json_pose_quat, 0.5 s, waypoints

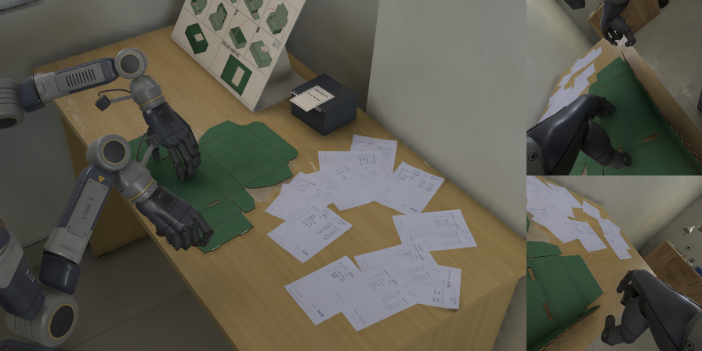R 452 -173 35, 6 -9 -99, 54 -83 11, 29, tips 17 17 107, 16 77 108, 6 44 75, -10 40 66, -22 39 60. L 541 72 16, 2 -1 -100, -18 98 -1, 84, tips 14 3 124, 21 -97 125, 4 -96 125, -12 -97 122, -28 -97 106. Base. Camera 65 -1042 1060, 41 62 -67, 84 -55 0
{"right": {"position": [0.452, -0.173, 0.035], "rotation": [0.050, 0.957, 0.286, 0.016], "gripper": 0.029, "thumb": [0.017, 0.017, 0.107], "index": [0.016, 0.077, 0.108], "middle": [0.006, 0.044, 0.075], "ring": [-0.010, 0.040, 0.066], "little": [-0.022, 0.039, 0.060]}, "left": {"position": [0.541, 0.072, 0.016], "rotation": [0.007, -0.092, 0.996, -0.006], "gripper": 0.084, "thumb": [0.014, 0.003, 0.124], "index": [0.021, -0.097, 0.125], "middle": [0.004, -0.096, 0.125], "ring": [-0.012, -0.097, 0.122], "little": [-0.028, -0.097, 0.106]}, "base": [0.000, 0.000, 0.000]}

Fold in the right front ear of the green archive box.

{"right": {"position": [0.493, -0.171, 0.008], "rotation": [0.050, 0.955, 0.292, 0.017], "gripper": 0.028, "ring": [-0.010, 0.040, 0.067], "little": [-0.021, 0.040, 0.059]}, "left": {"position": [0.538, 0.073, 0.007], "rotation": [-0.002, -0.088, 0.996, 0.009], "thumb": [0.015, 0.003, 0.125], "middle": [0.006, -0.095, 0.127]}}
